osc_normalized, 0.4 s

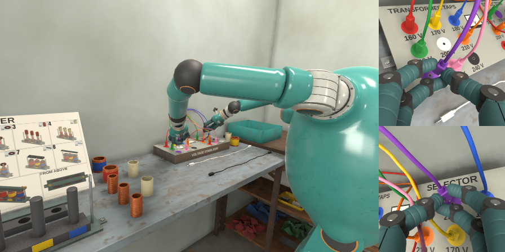R 716 -119 115, 72 19 -67, -2 -96 -29, 0, tips 0 -6 144, 12 14 148, -12 -2 143. L 614 179 110, 51 -52 -69, -45 -84 30, 0, tips 0 7 144, 12 -13 147, -12 1 143. Base. Camera -166 860 411, 71 -67 -21, -68 -73 5

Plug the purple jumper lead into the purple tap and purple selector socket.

[-0.014, 0.016, -0.088, -0.059, -0.073, 0.082, 1.00, 0.000, 0.000, 0.000, 0.000, 0.000, 0.000, 0.000, 0.000, 0.000, -0.007, 0.010, -0.079, 0.037, -0.079, -0.050, 1.00, 0.000, 0.000, 0.000, 0.000, 0.000, 0.000, 0.000, 0.000, 0.000, 0.000, 0.000, 0.000]
